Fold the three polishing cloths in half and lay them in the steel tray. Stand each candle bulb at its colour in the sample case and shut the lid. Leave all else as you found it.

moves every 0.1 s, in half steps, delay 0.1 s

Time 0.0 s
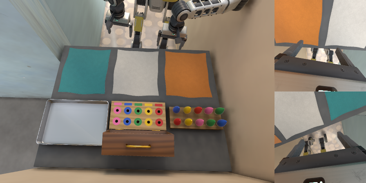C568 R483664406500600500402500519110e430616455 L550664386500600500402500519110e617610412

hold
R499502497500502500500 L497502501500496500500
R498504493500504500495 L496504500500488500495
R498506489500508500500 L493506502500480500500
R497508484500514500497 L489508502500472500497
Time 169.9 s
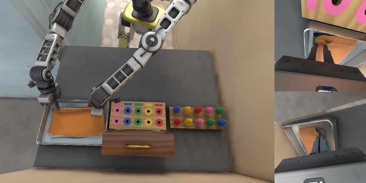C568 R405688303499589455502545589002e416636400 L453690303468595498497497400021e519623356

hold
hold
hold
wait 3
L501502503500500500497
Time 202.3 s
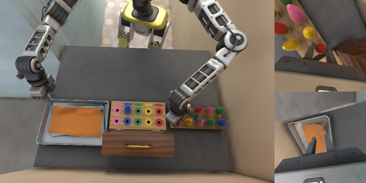C568 R406671309499595467502533595028e413627398 L556681286521595477426500433035e595612348

hold
L500500500500500500497
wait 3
L500492500
L500482500
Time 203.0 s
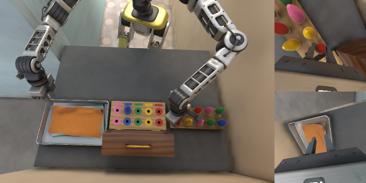C568 R406671309499595467502533595028e413627398 L556681286521595477426500433033e595612348

L500474500
L500472500
L500470500e501484498
L498472499e499484497
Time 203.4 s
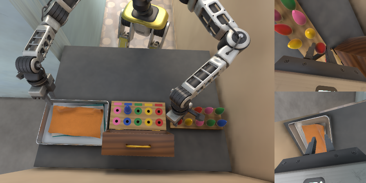C568 R406671309499595467502533595028e413627398 L556676286521595477426500433033e596611348

L492476499e495486496
L482480502
L468482501
L455486500
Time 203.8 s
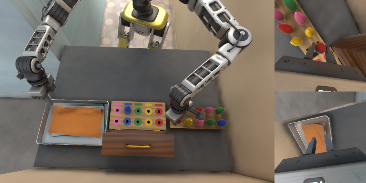C568 R406671309499595467502533595028e413627398 L554671287521595477426500433033e595608348

L449494500
L446500501
L448508502
L455514500
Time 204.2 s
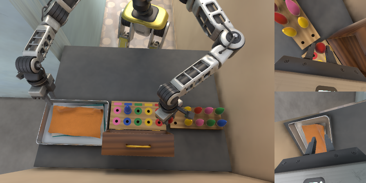C568 R406671309499595467502533595028e413627398 L542670287521595477426500433033e588607345

L468520501
L478522501
L489514500
hold
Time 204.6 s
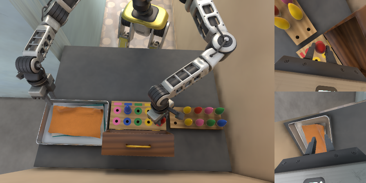C568 R406671309499595467502533595028e413627398 L536674287521595477426500433033e581609343

hold
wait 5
L500504500
L500508500
L498512499
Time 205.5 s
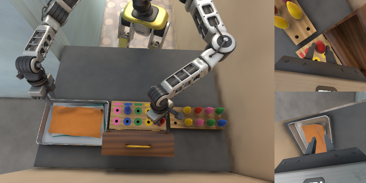C568 R406671309499595467502533595028e413627398 L536674287521595477426500433033e581610343

L498514499
L500514500
L500514500
L500516500
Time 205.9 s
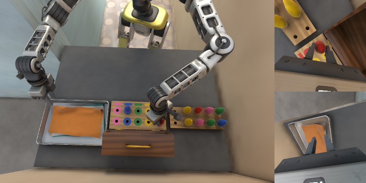C568 R406671309499595467502533595028e413627398 L536677287521595477426500433033e580611343

L500516500
L500512500
L500508500
hold
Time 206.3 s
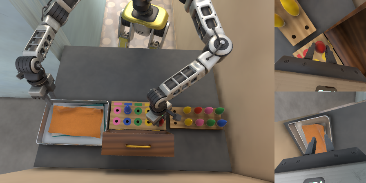C568 R406671309499595467502533595028e413627398 L536680287521595477426500433033e580612343

hold
hold
L500500500500500500508
hold
hold
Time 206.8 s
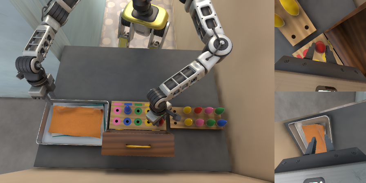C568 R406671309499595467502533595028e413627398 L536681287521595477426500433042e580613343

hold
hold
hold
L500486500
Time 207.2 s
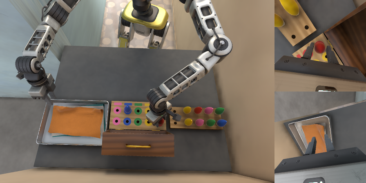C568 R406671309499595467502533595028e413627398 L536681287521595477426500433041e580613343

L500470500
L501454498
L502446501
L509438503
